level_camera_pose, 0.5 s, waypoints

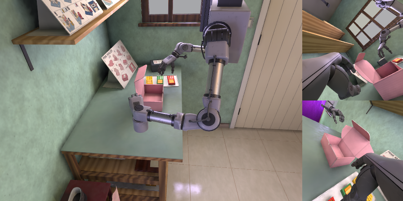R 98 731 1397, -17 98 -8, -85 -19 -50, 95, tips 15 -7 124, 25 101 126, 5 104 125, -16 103 122, -38 96 106. L -97 681 930, -13 62 78, 11 79 -61, 36, tips 15 -21 124, 23 -72 125, 5 -73 125, -13 -73 122, -34 -73 109. Base. Camera 1653, -2 58 81, 100 4 0
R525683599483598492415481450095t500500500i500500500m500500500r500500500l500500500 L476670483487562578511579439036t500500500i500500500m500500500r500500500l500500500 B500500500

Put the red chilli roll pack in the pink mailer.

R535695616500600500400500499076t500509500i499491500m500488500r501489500l500496502 Lr501500500
